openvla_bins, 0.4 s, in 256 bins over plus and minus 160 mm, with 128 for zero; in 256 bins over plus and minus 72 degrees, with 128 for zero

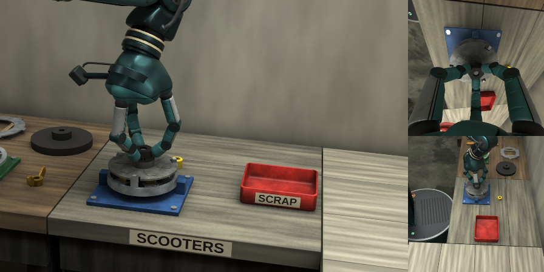R -95 18 1062, 2 88 47, 59 -39 71, 24, tips 0 -20 151, 18 10 152, -17 10 151. Base. Camera 489, 5 -93 -37

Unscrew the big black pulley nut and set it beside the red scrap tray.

128 128 129 132 45 96 15 128 128 128 128 128 128 128 128 128 128 128 128
